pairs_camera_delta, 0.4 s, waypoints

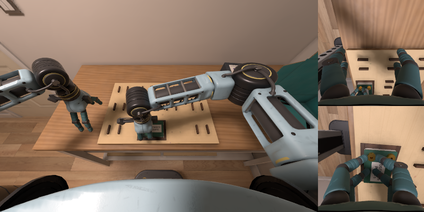R -57 112 506, 1 56 83, -9 -83 56, 13, tips 19 -13 130, 19 16 131, -19 11 129, -19 -11 129. L -292 37 492, 0 56 83, 1 -83 56, 112, tips 19 65 131, 19 -65 131, -19 -66 131, -19 65 131. Base. Head 0 56. Camera 540, 0 -56 -83

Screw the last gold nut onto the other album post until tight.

R: position x=-7 y=+13 z=-9 rotation rx=+0.7 ry=+29.2 rz=+44.1 grip=-13 thumb thumb_x=+0 thumb_y=+17 thumb_z=-8 index index_x=+0 index_y=-27 index_z=-14 middle middle_x=+0 middle_y=-21 middle_z=-11 ring ring_x=+0 ring_y=+21 ring_z=-11 | L: position x=+0 y=+0 z=+0 rotation rx=+0.0 ry=-0.1 rz=+0.0 thumb thumb_x=+0 thumb_y=+0 thumb_z=+0 index index_x=+0 index_y=+0 index_z=+0 middle middle_x=+0 middle_y=-1 middle_z=+0 ring ring_x=+0 ring_y=+0 ring_z=+0 | base forward=+0 left=+0 turn_left=+0.0
